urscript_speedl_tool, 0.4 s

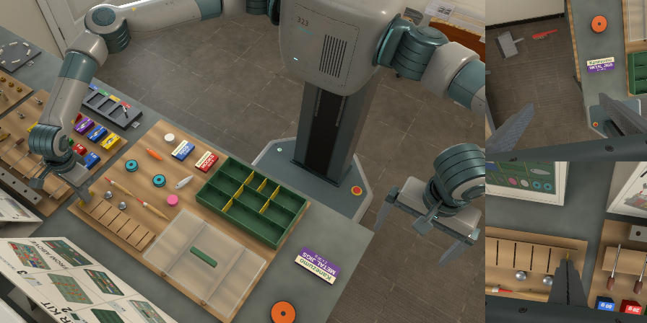R -459 1011 592, 0 100 0, -82 0 57, 1. L 333 794 355, 0 100 0, -82 0 57, 128. Base. Camera 1053, -1 82 57, 100 1 0

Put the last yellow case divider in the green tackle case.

speedl(in_tool([-0.013, -0.021, -0.091, 0.00, 0.00, 0.00]), a=5) # right
rq_move(255) # right
speedl(in_tool([0.000, 0.000, 0.000, 0.00, 0.00, 0.00]), a=5) # left
rq_move(0) # left
set_base([0.000, 0.000, 0.000])
